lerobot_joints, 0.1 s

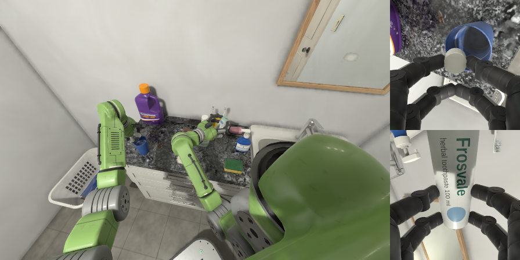R joints 0 -7 25 107 67 108 122, 452 -443 1048, 13 -98 -15, 97 10 21, 32, tips 19 -23 146, 18 25 146, -18 22 146, -18 -21 146. L joints -22 50 4 66 140 118 128, 702 -59 965, 36 -16 -92, -75 54 -39, 19, tips 19 17 146, 18 -17 146, -18 -5 142, -18 6 142. Torso joints 669. Camera 102 -46 1518, 58 -39 -71, -56 -83 0
{"right_j1.pos": -0.2, "right_j2.pos": -6.7, "right_j3.pos": 24.7, "right_j4.pos": 107.3, "right_j5.pos": 66.6, "right_j6.pos": 108.0, "right_j7.pos": 121.7, "right_grip.pos": 26, "right_thumb_x.pos": 18.5, "right_thumb_y.pos": -23.3, "right_thumb_z.pos": 145.9, "right_index_x.pos": 18.4, "right_index_y.pos": 24.9, "right_index_z.pos": 146.0, "right_middle_x.pos": -18.4, "right_middle_y.pos": 21.7, "right_middle_z.pos": 145.8, "right_ring_x.pos": -18.4, "right_ring_y.pos": -21.1, "right_ring_z.pos": 145.8, "left_j1.pos": -22.3, "left_j2.pos": 50.2, "left_j3.pos": 3.9, "left_j4.pos": 65.6, "left_j5.pos": 140.5, "left_j6.pos": 118.4, "left_j7.pos": 127.8, "left_grip.pos": 15, "left_thumb_x.pos": 18.5, "left_thumb_y.pos": 17.3, "left_thumb_z.pos": 146.3, "left_index_x.pos": 18.4, "left_index_y.pos": -17.3, "left_index_z.pos": 146.0, "left_middle_x.pos": -18.4, "left_middle_y.pos": -4.6, "left_middle_z.pos": 142.1, "left_ring_x.pos": -18.4, "left_ring_y.pos": 5.7, "left_ring_z.pos": 142.0, "t1.pos": 669.2}

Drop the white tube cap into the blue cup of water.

{"right_j1.pos": 4.5, "right_j2.pos": -3.5, "right_j3.pos": 25.3, "right_j4.pos": 104.2, "right_j5.pos": 65.9, "right_j6.pos": 113.5, "right_j7.pos": 119.3, "right_grip.pos": 14, "right_thumb_x.pos": 18.5, "right_thumb_y.pos": -0.2, "right_thumb_z.pos": 136.8, "right_index_x.pos": 18.4, "right_index_y.pos": -9.9, "right_index_z.pos": 130.2, "right_middle_x.pos": -18.4, "right_middle_y.pos": -12.4, "right_middle_z.pos": 128.7, "right_ring_x.pos": -18.4, "right_ring_y.pos": 12.2, "right_ring_z.pos": 129.2, "left_j1.pos": -22.1, "left_j2.pos": 49.3, "left_j3.pos": 2.8, "left_j4.pos": 65.6, "left_j5.pos": 142.4, "left_j6.pos": 115.0, "left_j7.pos": 129.5, "left_grip.pos": 3, "left_thumb_x.pos": 18.5, "left_thumb_y.pos": -5.2, "left_thumb_z.pos": 135.8, "left_index_x.pos": 18.4, "left_index_y.pos": 13.3, "left_index_z.pos": 130.5, "left_middle_x.pos": -18.4, "left_middle_y.pos": 14.0, "left_middle_z.pos": 131.5, "left_ring_x.pos": -18.4, "left_ring_y.pos": -12.8, "left_ring_z.pos": 131.4, "t1.pos": 669.3}
